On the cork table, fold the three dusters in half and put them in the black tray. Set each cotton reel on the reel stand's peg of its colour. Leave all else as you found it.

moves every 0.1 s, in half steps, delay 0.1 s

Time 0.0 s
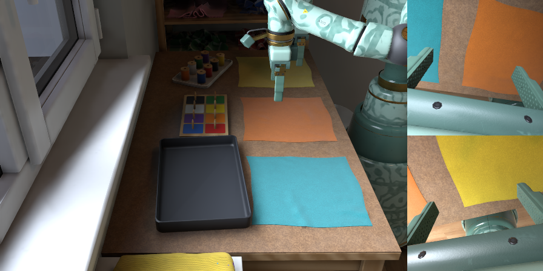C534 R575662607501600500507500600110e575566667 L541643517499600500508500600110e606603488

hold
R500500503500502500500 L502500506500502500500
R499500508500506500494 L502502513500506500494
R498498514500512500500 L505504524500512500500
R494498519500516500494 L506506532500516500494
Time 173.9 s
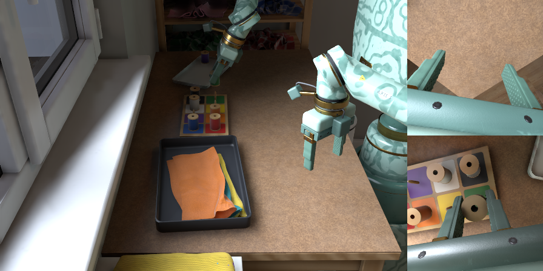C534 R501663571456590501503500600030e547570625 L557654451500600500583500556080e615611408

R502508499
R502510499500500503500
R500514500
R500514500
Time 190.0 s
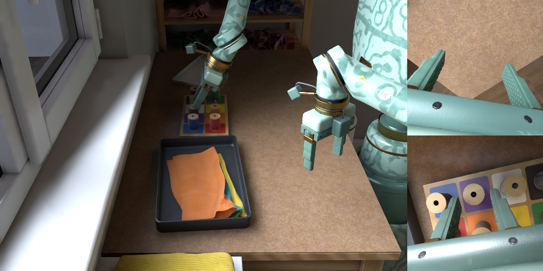C534 R488667543455589502503500600042e537577596 L557654451500600500583500556080e615611408

R520480525502508499504
R519490536500512497500
R518494549499514498500
R519496563500514500500
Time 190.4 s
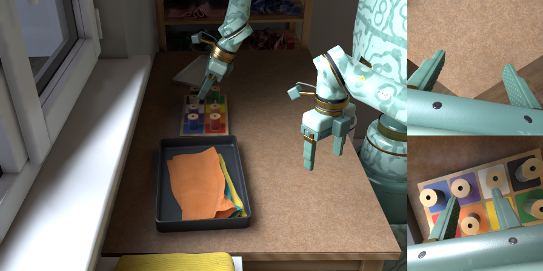C534 R493663549456590505509500600046e537572602 L557654451500600500583500556080e615611408

R517496571500514500500
R518496579499516498500
R520498585499516498500
R520498589500514500500
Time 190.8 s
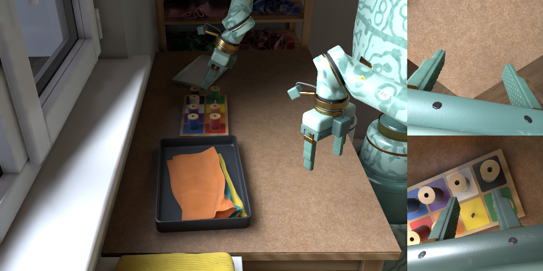C534 R496662564457590509520500598046e541570613 L557654451500600500583500556080e615611408

R519498590500514500500
R519500590500514500500
R519500587500514500500
R518500583500514500500
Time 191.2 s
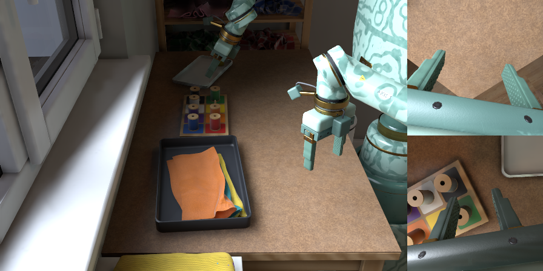C534 R500662584458590513530500595046e548568627 L557654451500600500583500556080e615611408

R519500580502514499500
R519500580502516499500
R521500584500516500500
R522502585500514500500
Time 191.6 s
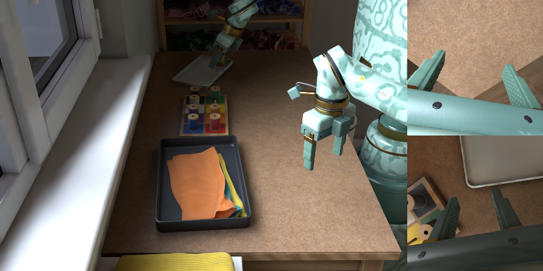C534 R504662601460590518540500592046e556567638 L557654451500600500583500556080e615611408

R524502587500514500500
R524504587500516500500
R525504586500516500500e555506539
R523506582500514500500
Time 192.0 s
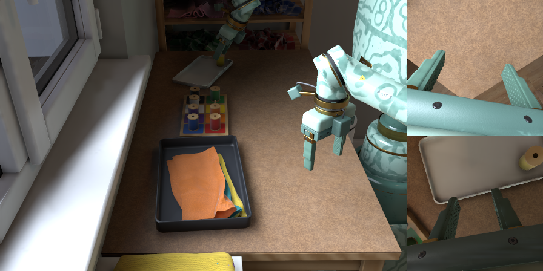C534 R509663619462590521550500587046e567567647 L557654451500600500583500556080e615611408

R520506579500514500500
R516508570500514500500
R515508561500516500500
R511510549500514500500
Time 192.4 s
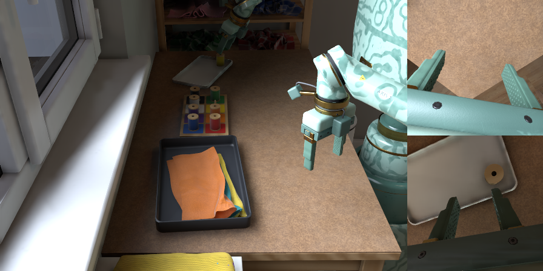C534 R513664635464590525558500581046e576567653 L558654451500600500583500556080e615611408

R507512540500512500500
R498522528
R491532521
R487536517
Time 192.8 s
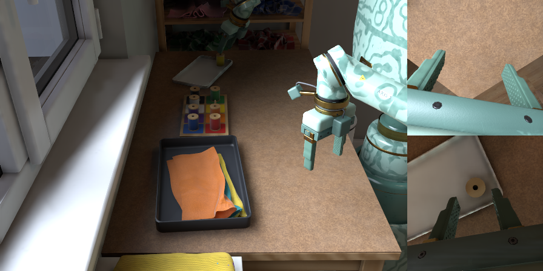C534 R513668643466590527564501577046e578568654 L558654451500600500583500556080e615611408

R488536514
R488530511
R490526510
R492520506
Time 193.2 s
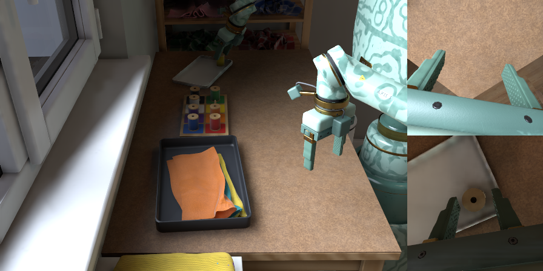C534 R510676645466590527564500577046e573571651 L557654451500600500583500556080e615611408

R494516505
R495512504
R497508502
R498504501
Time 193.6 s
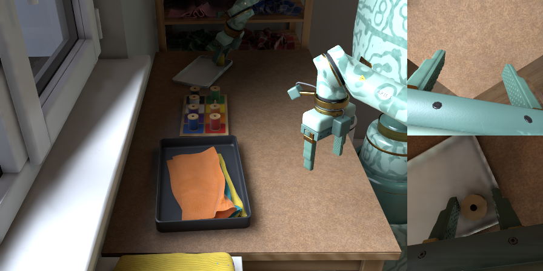C534 R509679647466590527564501577046e571574649 L557654451500600500583500556080e615611408

hold
hold
R502500499502500499495
hold
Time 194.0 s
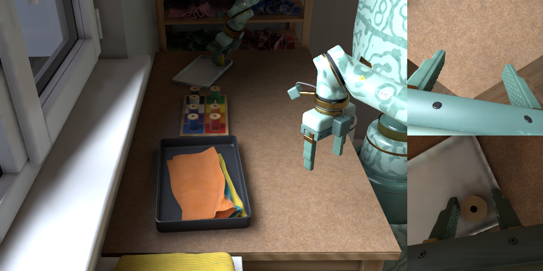C534 R509680647466590527564500577045e571574649 L557654451500600500583500556080e615611408

R500498500500500500495
hold
R501498502500500500495
hold
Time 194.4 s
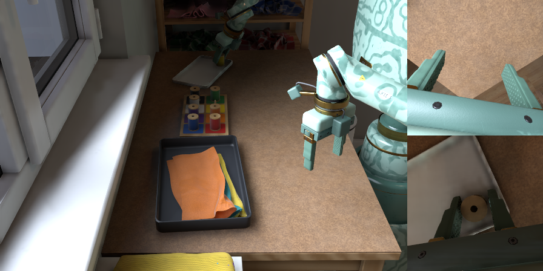C534 R509679647467590528564500577030e571574649 L557654451500600500583500556080e615611408

R500500500501500502495
hold
R502500499500500500495
hold
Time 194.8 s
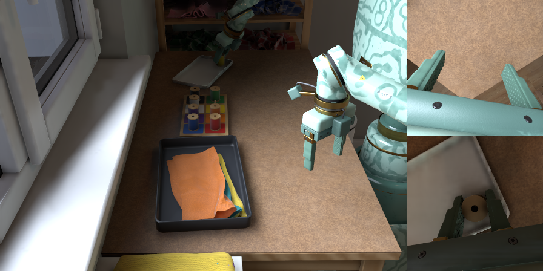C534 R509679647466590528564500577030e571574649 L558654451500600500583500556080e615611408

hold
R500494500
R500486500
R500478500
R502474499
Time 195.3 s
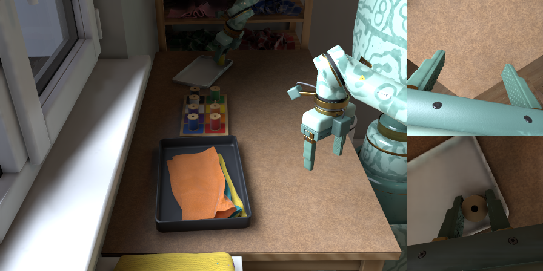C534 R509678647466590528564500577030e571573649 L557654451500600500583500556080e615611408

R500468500
R500464497
R501458492
R500454483
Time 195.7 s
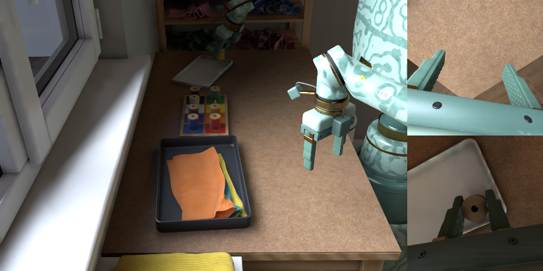C534 R509672646466590528564500577030e574570652 L557654451500600500583500556080e615611408

R498462474500496500500
R495474466500492500500
R494482458500488500500e493488498
R494484448500486500500
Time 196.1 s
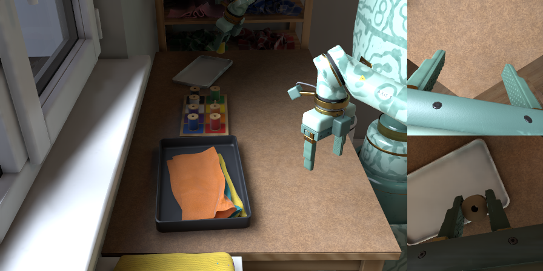C534 R508664641465590527562500579030e576568653 L558654451500600500583500556080e615611408

R494486440500486500500
R493490436500486500500
R493490433500486500500
R494492428500484500500
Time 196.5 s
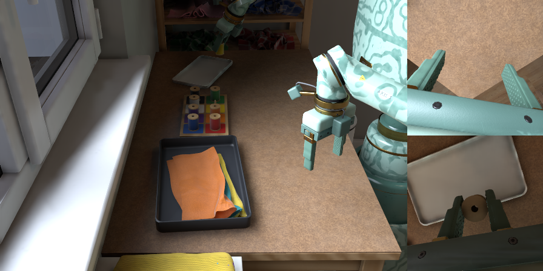C534 R507661629463590524553500585030e573567651 L558654451500600500583500556080e615611408

R493492426500484500500
R493494426499486498500
R493496426497486500500
R494496428498486501500
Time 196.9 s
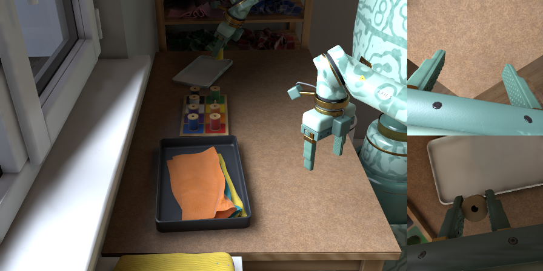C534 R506660614461590519544500590030e566567647 L557654451500600500583500556080e615611408

R495498432500484500500
R495498435500484500500e464498467
R493498436500486500500
R493498436500486500500
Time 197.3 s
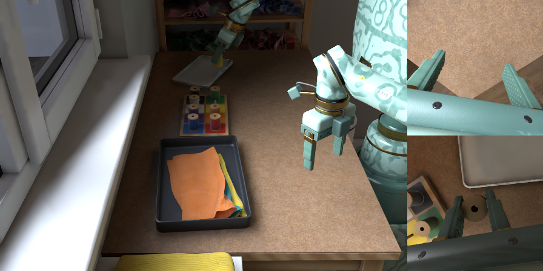C534 R504660599459590514534500594030e559568641 L557654451500600500583500556080e615611408

R495502435500486500500
R495502435500486500500
R495502435500486500500
R495502435500486500500
